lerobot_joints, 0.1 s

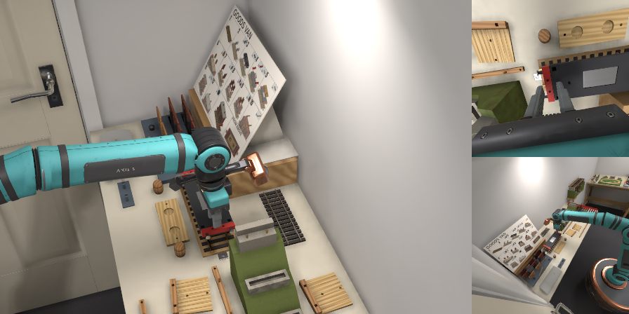R joints 9 13 87 0 79 -1, 786 -113 104, 0 0 -100, 14 99 0, 25. Base. Camera 353 -1095 1243, 34 67 -66, 87 -48 -4
{"j1.pos": 8.9, "j2.pos": 13.5, "j3.pos": 87.1, "j4.pos": 0.1, "j5.pos": 79.2, "j6.pos": -0.8, "grip.pos": 23, "forward.pos": 0.0, "left.pos": 0.0, "turn_left.pos": 0.0}

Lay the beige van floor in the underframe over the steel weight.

{"j1.pos": 6.5, "j2.pos": 11.4, "j3.pos": 88.4, "j4.pos": 0.2, "j5.pos": 80.0, "j6.pos": -18.9, "grip.pos": 23, "forward.pos": 0.0, "left.pos": 0.0, "turn_left.pos": 0.0}
